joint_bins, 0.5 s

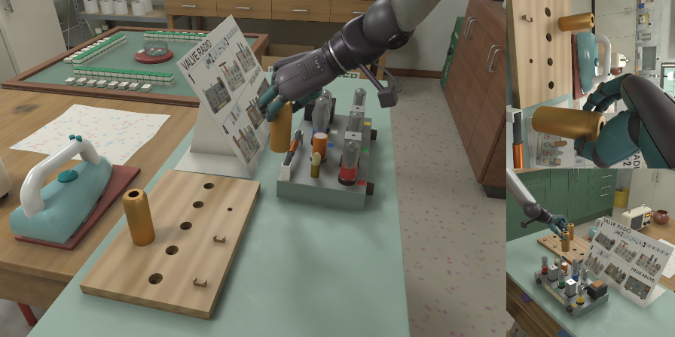R joints 2 38 -21 113 -46 -31 -12, 588 -150 204, 39 -49 -78, 78 62 0, 34, tips 15 22 124, 23 72 125, 6 71 125, -10 43 56, -22 42 51. Torso joints 755. Base. Camera 476 513 525, 21 -80 -56, -97 -24 -1

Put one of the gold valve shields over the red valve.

154 81 116 179 73 104 127 51 128 128 128 128 128 128 128 128 128 128 128 128 128 128 128 128 128 128 128
